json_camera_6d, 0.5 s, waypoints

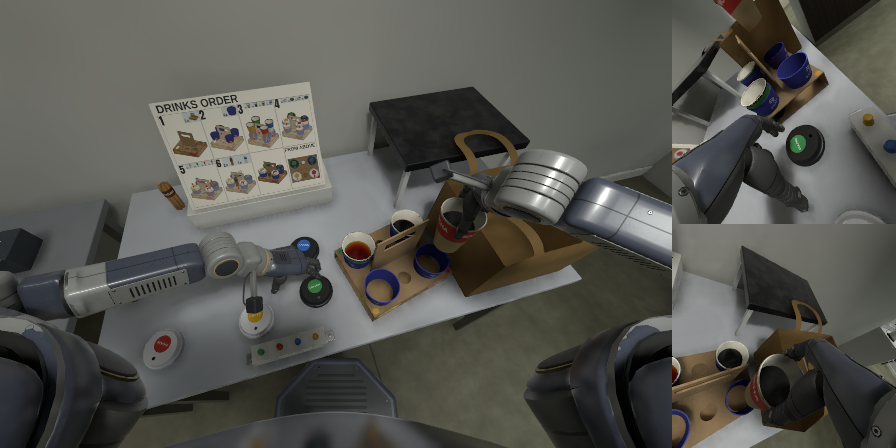R 259 -17 529, -1 56 83, 38 -76 52, 81, tips 15 0 125, 23 97 126, 6 94 126, -10 43 56, -22 42 51. L -103 148 668, 0 56 83, -92 33 -23, 96, tips 15 12 123, 23 -105 124, 6 -106 126, -10 -40 66, -22 -39 59. Base. Head 0 56. Camera 720, 0 -56 -83
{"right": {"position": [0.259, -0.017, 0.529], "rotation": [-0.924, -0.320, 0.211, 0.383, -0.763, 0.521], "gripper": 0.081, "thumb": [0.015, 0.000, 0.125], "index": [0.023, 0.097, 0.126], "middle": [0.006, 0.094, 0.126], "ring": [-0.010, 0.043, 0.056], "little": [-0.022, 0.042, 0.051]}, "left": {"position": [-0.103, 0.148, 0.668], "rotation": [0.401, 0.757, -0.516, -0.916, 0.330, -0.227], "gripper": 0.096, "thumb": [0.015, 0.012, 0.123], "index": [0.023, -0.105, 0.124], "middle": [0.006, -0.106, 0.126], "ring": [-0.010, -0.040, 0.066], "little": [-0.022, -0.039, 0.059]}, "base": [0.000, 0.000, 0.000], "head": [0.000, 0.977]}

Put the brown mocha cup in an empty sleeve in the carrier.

{"right": {"position": [0.259, 0.045, 0.618], "rotation": [-0.924, -0.319, 0.213, 0.383, -0.763, 0.520], "gripper": 0.066, "thumb": [0.015, 0.015, 0.126], "index": [0.023, 0.090, 0.127], "middle": [0.006, 0.084, 0.125], "ring": [-0.010, 0.043, 0.056], "little": [-0.022, 0.042, 0.051]}, "left": {"position": [-0.103, 0.148, 0.668], "rotation": [0.401, 0.756, -0.517, -0.916, 0.331, -0.226], "gripper": 0.096, "thumb": [0.015, 0.012, 0.124], "index": [0.023, -0.105, 0.125], "middle": [0.006, -0.106, 0.126], "ring": [-0.010, -0.040, 0.066], "little": [-0.021, -0.039, 0.059]}, "base": [0.000, 0.000, 0.000], "head": [-0.001, 0.977]}
